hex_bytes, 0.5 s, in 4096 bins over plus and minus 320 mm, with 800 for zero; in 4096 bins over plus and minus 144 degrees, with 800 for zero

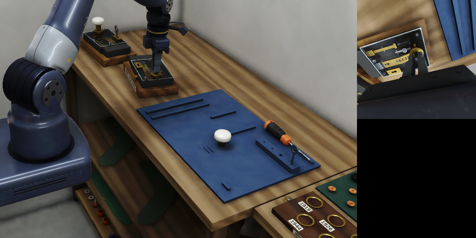R -30 667 1378, 0 100 0, 33 0 -95, 9. Base. Camera 755, 4 53 85, 100 -7 0

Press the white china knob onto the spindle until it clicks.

7FD8057BA800800800E1E800800800
